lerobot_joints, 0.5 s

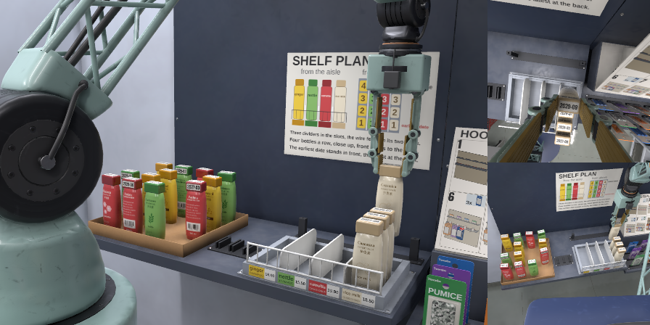R joints 17 34 96 0 49 -17, 785 -236 260, 0 0 -100, 0 -100 0, 48. Torso joints 160. Base. Camera -309 -500 453, 84 51 -18, 52 -86 2
{"j1.pos": 17.3, "j2.pos": 34.4, "j3.pos": 96.2, "j4.pos": -0.3, "j5.pos": 49.4, "j6.pos": -17.0, "grip.pos": 28, "t1.pos": 160.3, "forward.pos": 0.0, "left.pos": 0.0, "turn_left.pos": 0.0}

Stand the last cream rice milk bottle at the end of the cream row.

{"j1.pos": 17.5, "j2.pos": 35.6, "j3.pos": 98.1, "j4.pos": -0.3, "j5.pos": 46.3, "j6.pos": -17.1, "grip.pos": 24, "t1.pos": 160.3, "forward.pos": -0.1, "left.pos": 0.1, "turn_left.pos": 0.0}
